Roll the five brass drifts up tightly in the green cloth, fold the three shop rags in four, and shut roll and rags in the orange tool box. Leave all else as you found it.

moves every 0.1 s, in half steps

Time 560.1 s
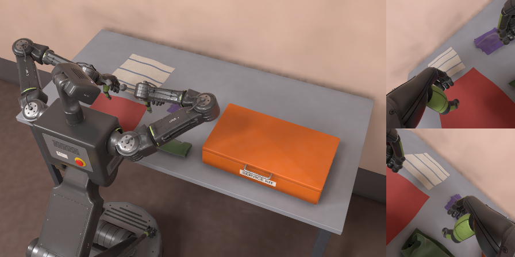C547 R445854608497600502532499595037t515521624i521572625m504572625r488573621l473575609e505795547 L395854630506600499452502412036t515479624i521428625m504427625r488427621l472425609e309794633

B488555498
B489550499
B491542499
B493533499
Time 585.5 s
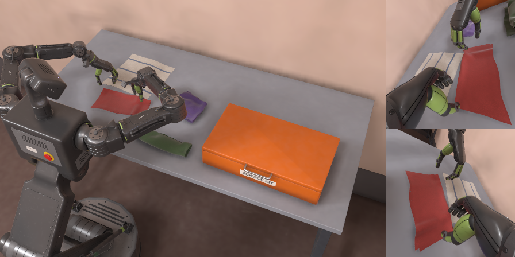C547 R427872643500600496450503587050t515514624i521579625m504579625r487579622l472582609e476811560 L383871669498599485403495476050t515486624i521420625m504420625r488420622l473418610e290813645

R486496478504464498500 L501494496501534496500
R487494476504466501500 L500496497501534496500
R487496474504466501500 L500496497500534497500
R485496472503466500500 L501496496498534496500
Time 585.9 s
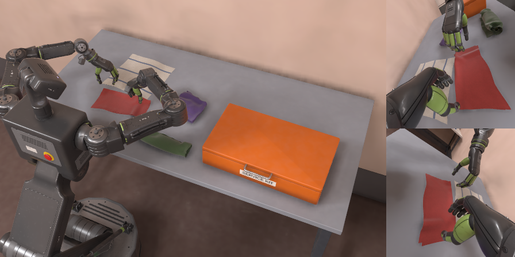C547 R424871638501600500429501571050t515514624i521579625m504579625r487579622l472582609e478814558 L383870669497599486400497501050t515486624i521420625m504420625r488420622l473418610e292818646

R485496472503466500500e501508498 L501496496499534494500
R485496472504466498500e501508498 L500496497501534496500
R485498472506466499500 L501496496500534497500
R485500472503470500500 L501498496500530497500
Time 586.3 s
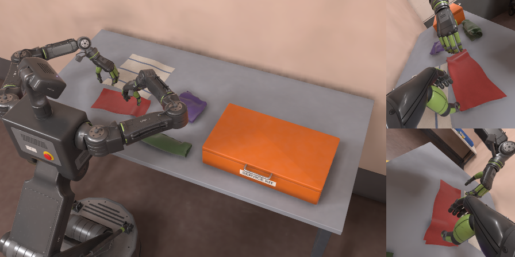C547 R421871632502600503414500551050t515514624i521579625m504579625r487579622l472582609e478816557 L383870668497599486404501526050t515486624i521420625m504420625r488420622l473418610e297821647

R487498476503476500500 L501498496500526497500
R489498480503482500500 L500498497500520497500
R492498487502486501500 L500498497500512497500
R495496494500492500500 L498498499500506500500
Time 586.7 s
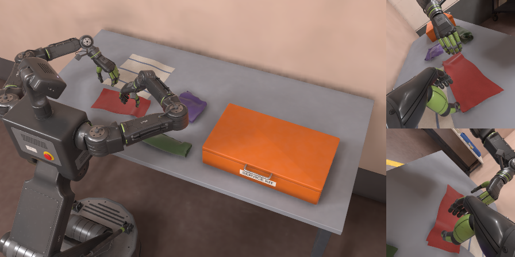C547 R419871629501600505408499539050t515514624i521579625m504579625r487579622l472582609e479818556 L384870668497599486408503538050t515486624i521420625m504420625r488420622l473418610e301822647

R498498496
hold
hold
R492498501e497494508 L506498495
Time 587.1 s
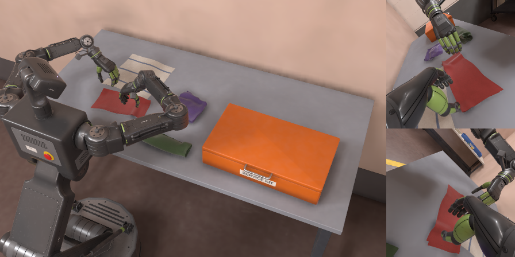C547 R419871629501600505408499539050t515514624i521579625m504579625r487579622l472582609e478818556 L384870668497599486408502539050t515486624i521420625m504420625r488420622l473418610e302822647

R485498504e494494515 L517500490500498500500
R479500509500498500500e491500520 L528502488
R475504512500496500500e487502525 L533502484502498501500e524498500
R472504512 L536504484502496501500e523492499
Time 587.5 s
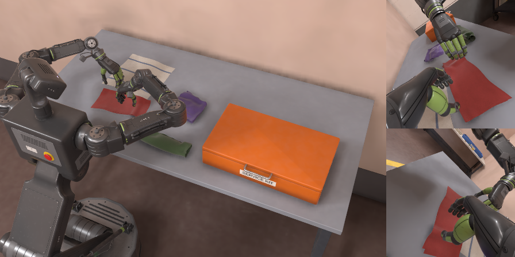C547 R415871631501600505407499538050t515514624i521579625m504579625r487579622l472582609e477817560 L389871666496599486407502538050t515486624i521420625m504420625r488420622l473418610e306822647

R471506509500498500500 L533506484
R473508510500496500500 L532508486501496498500
R476512510 L529512486
R476512510501498498500 L528512485500498500500
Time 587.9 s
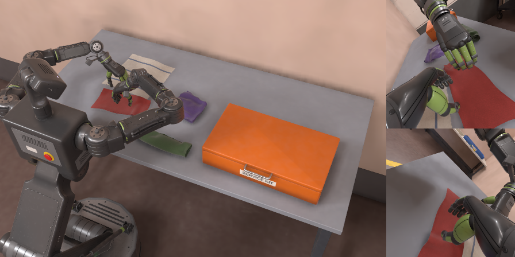C547 R409874634501600504407500536050t515514624i521579625m504579625r487579622l472582609e474818565 L397874663497599487406502535050t515486624i521420625m504420625r488420622l473418610e310822647

R474514509501498498500 L526512487500496500500
R476514510500496500500 L524514487
R477516508 L521516488500498500500
R479516509500498500500 L521518488500498500500
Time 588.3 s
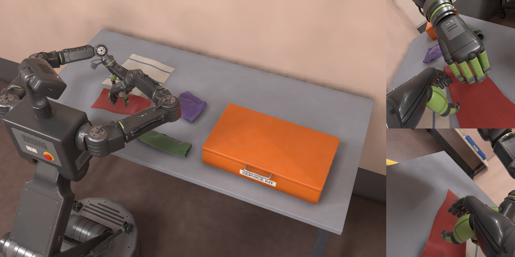C547 R404878637502600504406500534050t515514624i521579625m504579625r487579622l472582609e471820569 L403877660497599486406501533050t515486624i521420625m504420625r488420622l473418610e315824646

R478518507 L520518489500498500500
R480522508 L519522491
R483526507 L516526492
R488526504e490512510 L509526494
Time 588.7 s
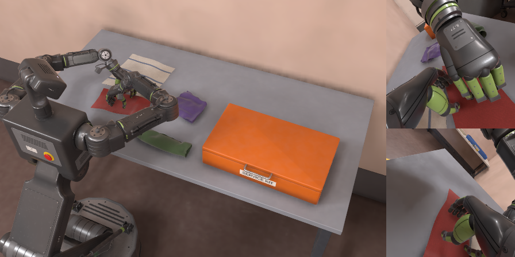C547 R400883638502600504406500533050t515514624i521579625m504579625r487579622l472582609e468823573 L407883659497599486405501533050t515486624i521420625m504420625r488420622l473418610e319827645

R493522500502498501500e493510507 L502520497
R497516500e499506502 L500516497
R500514497e499508502 L500512497e506506499
R500506497 L497504498
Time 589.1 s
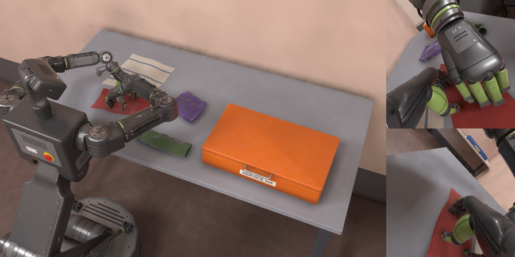C547 R399886638501600505405500532050t514514624i521579625m504579625r487579622l472582609e467824574 L407885659497599486406501533050t515486624i521420625m504421625r488420622l473418610e320829645

L498504499
Ri500501501
Lm500499501
hold
Rt500505500i500495500m500495500r500495500l500494500 Lt500494500i500505500m500504501r500505500l500503500
hold
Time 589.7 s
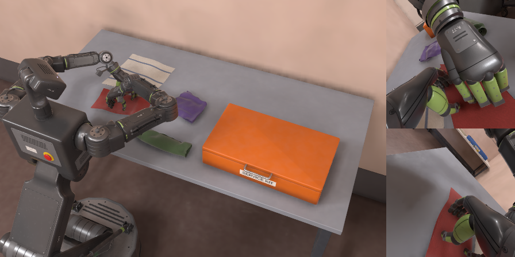C547 R399887639501600505405499532049t515514624i521578626m504578625r487579622l472580609e467824574 L407886659497599486406502533049t515486624i521421625m504422625r488421622l473419610e320829645

Rt500505500i500495500r500495500l500494500 L497504498m500504500r500505500
Rt500504500i500495500m500495500r500495500l500494500 Lt500496500i500504500m500505500r500505500l500503500
Rt500504500i500495500r500495500l500494500 Lt500496500i500504500r500506500
Rt500504500i500494500m500496500r500495500l500494500 Li500504500m500504500r500505500l500503500
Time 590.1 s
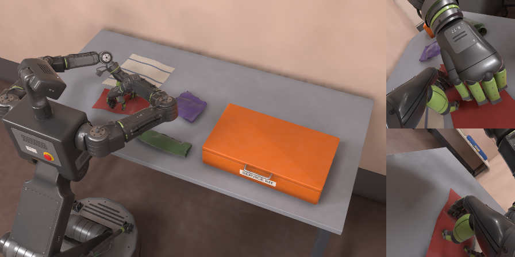C547 R399886639501600505405499532039t515518624i521573626m504572625r487572622l472572609e467824574 L407886659497599486406502533038t515481624i521427625m504427625r488428622l473423610e320829645

Rt500504500i500494500m500496500r500495500l500495500 Lt500496500i500504500m500504500r500506500l500503500
Rt500505500i500494500m500496500r500495500l501495500 Lt500496500i500504500r500506500l500503500
Rt500505500i500494500m500496500r500495500l501495500 Lt500496500i500504500m500504501r500506500l500503500
Rt500499500i500494500m500495500r500495500l500495500 Lt500496500i500504500r500506500l500503500
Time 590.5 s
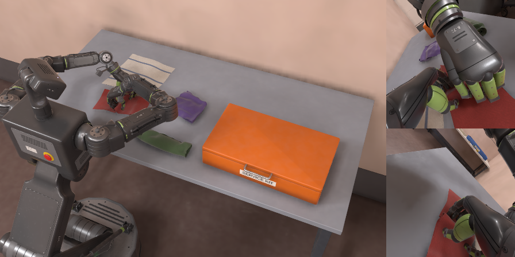C547 R399886639501600505405499532029t515522624i521566626m504567625r488565622l473565609e467824574 L407886659497599486405502533031t515477624i521432625m504431625r488436622l473426610e320829645

Ri500494500r500495500l500496500 Lt500496500i500504500m500504501r500506500l500503500
Ri500494500m500495500r500495500l500496500 Lt500495500i500504500m500504500r500506500l500504500
R501504496i500494499m500495500r500495500l500495500 Li500504500m500504500r500506500l500505500
Ri500494499m500495500r500495500 Lt499495500i500504500m500504500r500506500l500505500
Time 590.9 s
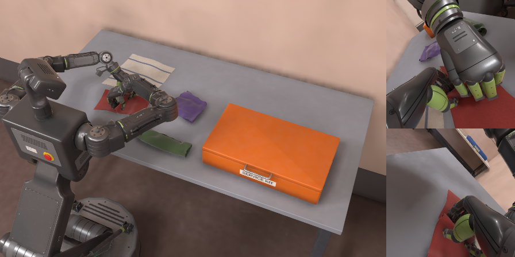C547 R399886639501600505405499532024t514521624i521559626m504561625r487559622l472560609e467824574 L407886659497599486406502533022t516473624i521437625m505436625r488443622l472431610e320829645

Ri500494500m500495500r500495500l500495500 Lt499495500i500504500m499504501r500506500l500506500
Rm500495500r500495500l500495500 Lt499495500i500504500m499504501r500506499l500506500
Ri500495500m500495500r500495500l500495500 Lt500495500i500504501m500504501r500506499l500506500
Ri500494499m500495500r500494500l500495500 Lt500494499i500504500m500504500l500506499
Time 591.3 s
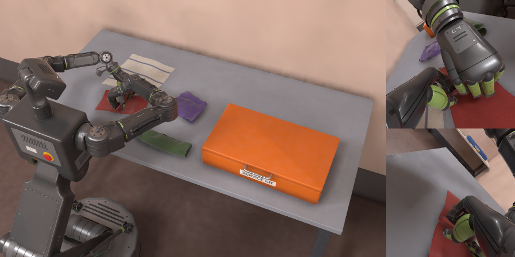C547 R399886639501600505405499532018t514521624i521553626m504555625r487553622l472554609e467824574 L407885659497599486406502533012t515468625i521442626m504441625r488450621l472438610e320829645

Ri500494499m500495500r500494500l500495500 Lt500494500i500505500m500504500r500503500l500506499
Rm500495500 Lt500494500i500507500m500504501l500506500
Ri500497499m500495500 Lt500494500m500504501l500505500
Rt501509499m500499499 Lt499493499i500507498m500505500l500505500
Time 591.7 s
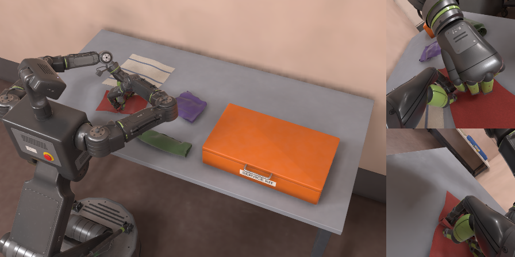C547 R399887639501600505405499532012t514521624i521548625m504549626r487547622l472549609e467824574 L407885659497599486406502533004t516465625i521447626m504445625r488453621l472446609e320829645

Rt502516497i500496498m501498498 Lt499492499i500506498m500505500l501506500
Rt503522495i499493497m501497497 Lt500494499i500504499m500501500
Rt503519496i499492497m500496499 Lt500487496i499507498m500502499
Lt501480493i498512496m500505498
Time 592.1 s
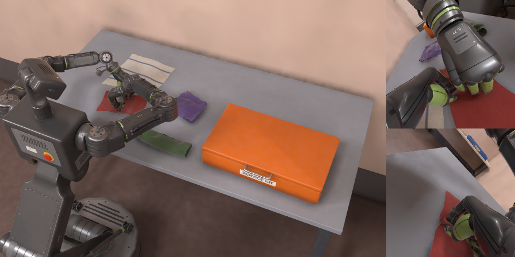C547 R400887639501600505405500532002t514530623i520547625m504548624r487547622l472549609e467824574 L407885659497599486406502533001t516464626i522448626m504447626r488453621l473451609e320829645

Ri499491496m500496499 Lt501477491i498513495m500506497
Rt502516496i499490496m501494498
Li499513495
hold
R498502496t502517495 L496506499
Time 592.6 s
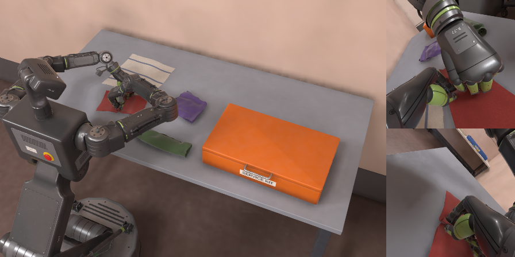C547 R400887639501600505405500532002t514531624i520548625m504548626r487547622l472549609e467824573 L407885658497599486406502533000t515462625i522448626m503448625r488453621l473452609e320829645

hold
hold
L497506498
R499502494
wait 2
L497506498
hold
R497502493
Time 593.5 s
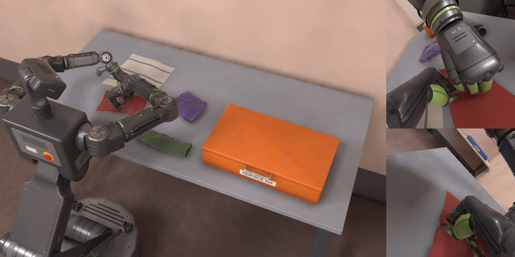C547 R400887638501600505405500532002t514531624i520548625m504548626r487547622l472549609e467824573 L407885658497599486405502533000t515462625i522448626m503448625r488453621l473452609e319829645

L497506498
Rt503517495
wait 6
R498496496 L497500498
R498490496 L497494498
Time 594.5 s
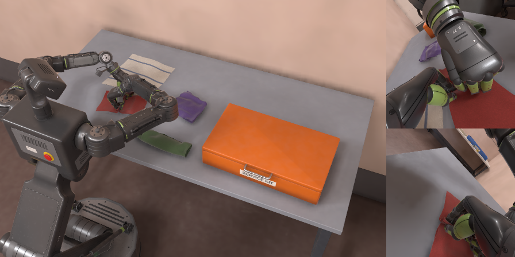C547 R399886638501600505405500532002t514531624i520548625m504548626r487547622l472549609e467824573 L407885658497599486405502533000t515462625i522448626m503448625r488453621l473452609e319828645

R498482496 L497484498
R500474497 L498474499
R500468497 L498468499
R500470497 L498470499
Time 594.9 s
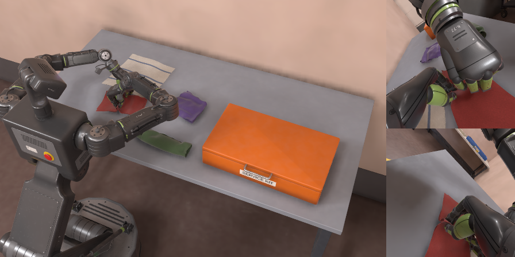C547 R399882638501600505405500532001t514532624i520548625m504548626r487547622l472549609e468822573 L407881658497599486406501533000t515462625i522449626m503448625r488453621l473452609e318826646

R498474499 L498474499
R498478499 L498478499
R498482499 L498482499
R498486499 L498486499
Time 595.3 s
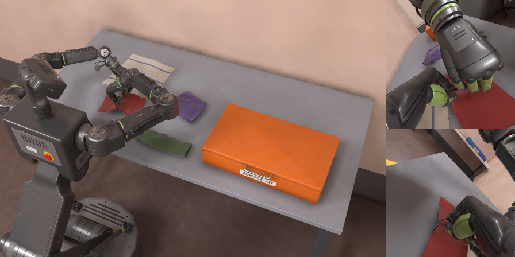C547 R399877638501600505405499532001t514532624i520548625m504548626r487547622l472549609e468820573 L406877658497599486406501533000t515462625i522449626m503448625r488453621l473452609e318824646

hold
hold
hold
R500486497 L498486499
